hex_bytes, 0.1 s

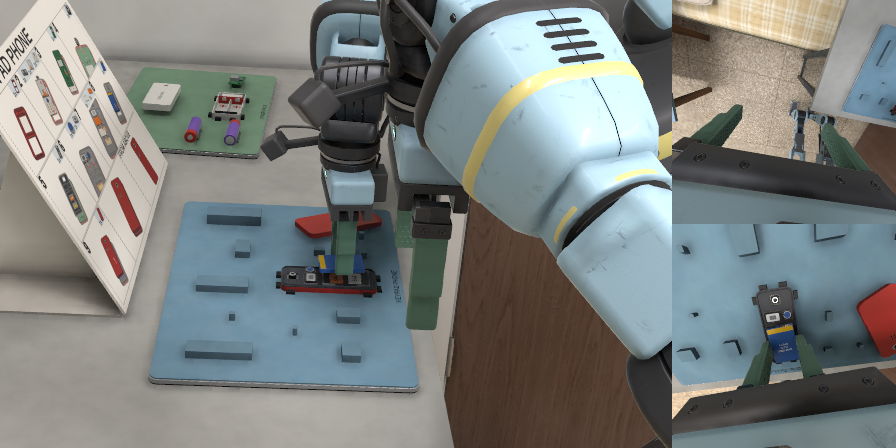R 47 622 1166, 1 100 1, -11 -1 99, 33. L 83 391 718, 0 100 0, -2 0 100, 110. Base. Camera 1467, 3 45 89, 100 -6 0

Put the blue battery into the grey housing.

7EE7FA80F800801831BA2800800800800800800000800800800
